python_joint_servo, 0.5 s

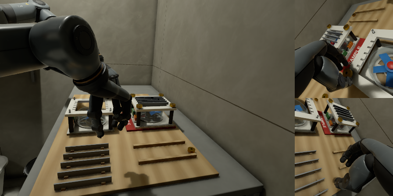R joints 26 75 -26 130 71 -61 14, 518 -193 970, 0 0 -100, 76 65 0, 38, tips 16 20 123, 26 74 124, 6 74 125, -13 40 67. L joints 98 87 -115 131 56 -31 53, 532 180 946, 0 1 -100, -87 49 1, 27, tips 17 -26 124, 26 -70 125, 6 -68 124, -13 -41 58. Torso joints 636. Base. Camera 496 -574 1171, 27 91 -31, 96 -26 7
right.servo_j([0.450, 1.310, -0.462, 2.270, 1.242, -1.058, 0.251])
right.gripper.move(0.038)
right.move_thumb(0.016, 0.020, 0.123)
right.move_index(0.026, 0.074, 0.124)
right.move_middle(0.006, 0.074, 0.125)
right.move_ring(-0.013, 0.040, 0.067)
left.servo_j([1.703, 1.520, -2.008, 2.282, 0.969, -0.545, 0.933])
left.gripper.move(0.027)
left.move_thumb(0.017, -0.026, 0.124)
left.move_index(0.026, -0.070, 0.125)
left.move_middle(0.006, -0.068, 0.124)
left.move_ring(-0.013, -0.041, 0.058)
torso.move(0.636)
base.move(0.000, 0.000, 0.000)

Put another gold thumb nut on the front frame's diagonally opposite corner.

left.servo_j([1.767, 1.552, -1.988, 2.303, 1.093, -0.587, 0.854])
left.gripper.move(0.028)
left.move_thumb(0.017, -0.024, 0.124)
left.move_index(0.025, -0.070, 0.125)
left.move_middle(0.006, -0.069, 0.124)
left.move_ring(-0.013, -0.040, 0.066)
